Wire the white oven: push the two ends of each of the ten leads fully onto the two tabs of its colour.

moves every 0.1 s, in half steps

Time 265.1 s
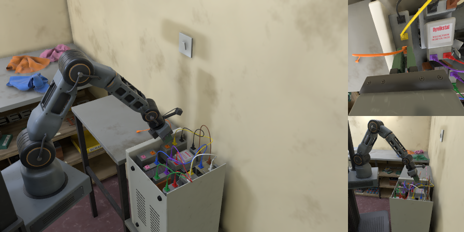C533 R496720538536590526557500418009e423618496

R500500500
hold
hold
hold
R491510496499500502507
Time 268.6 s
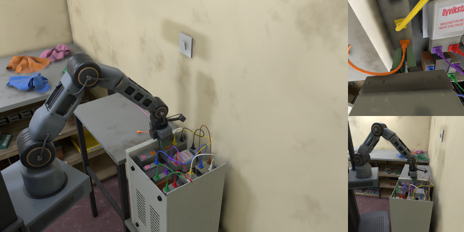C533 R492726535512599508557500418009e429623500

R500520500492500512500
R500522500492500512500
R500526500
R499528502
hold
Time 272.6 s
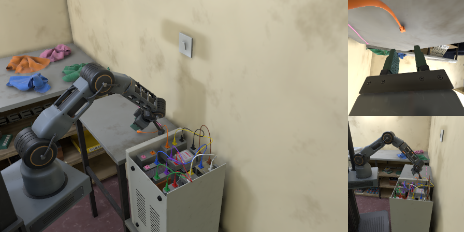C533 R458729577444572542463524410038e435638516

R503544509498496503500
R503536507499498502500
R502528504
R502522504
hold
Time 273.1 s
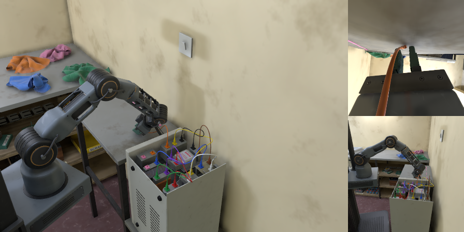C533 R459737579443572540464523409018e438645519

hold
R500500500
R500500500500500500482
hold
hold
hold
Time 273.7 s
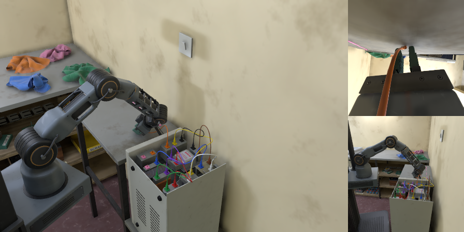C533 R459737579443572540464523409012e438645519

hold
hold
hold
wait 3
R507476497
R511450490499498497500
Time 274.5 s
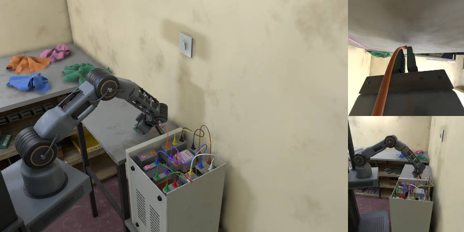C533 R459734578443572540465523409009e438644519

R517432470505492482500
R520430451510488463500
R523432436512482448500
R523438429509476442500
R525448425504474438500
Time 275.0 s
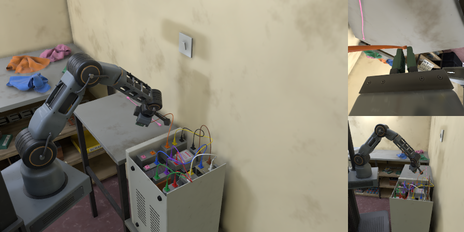C533 R465717564469586540491539409009e427625507

R528458420502472439500
R530474417499470440500
R535488413494470439500
R539498411489470440500
R539508411486472441500
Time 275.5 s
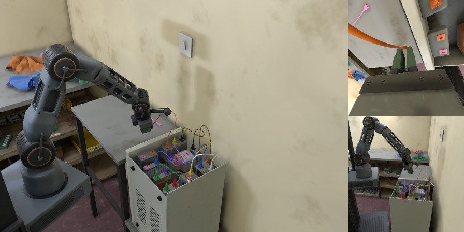C533 R474712541509594534536528411009e413612493

R536524419485472447500
R532536430482476450500
R525538447485482461500
R514532464487486472500
R508520481
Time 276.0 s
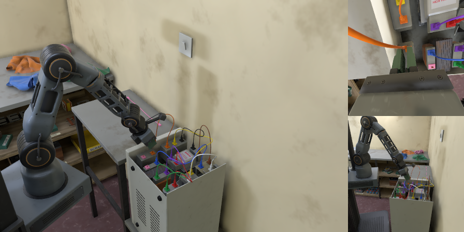C533 R480720527537589526557501418009e412611490

R503508492496498495500
hold
hold
hold
R496508499503500499507
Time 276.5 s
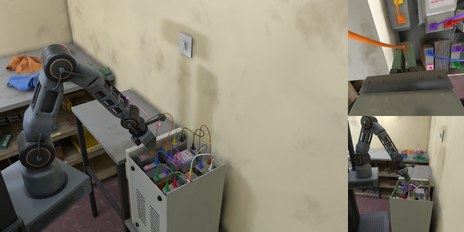C533 R480720526537589526557500418009e413611490

R492516497504500498500
R490518493502500497500
R492514495
R495508497501500498500
R498504499
